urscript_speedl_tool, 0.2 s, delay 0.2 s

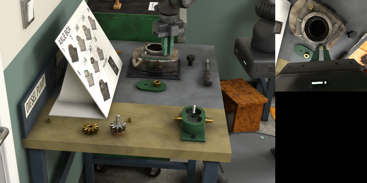R 123 658 1514, 0 100 0, 86 0 51, 13. Base. Camera 1608, 1 48 88, 100 -2 0

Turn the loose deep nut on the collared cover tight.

speedl(in_tool([-0.035, 0.027, 0.002, 0.00, 0.00, 0.00]), a=5)
rq_move(225)
set_base([0.000, 0.000, 0.00])
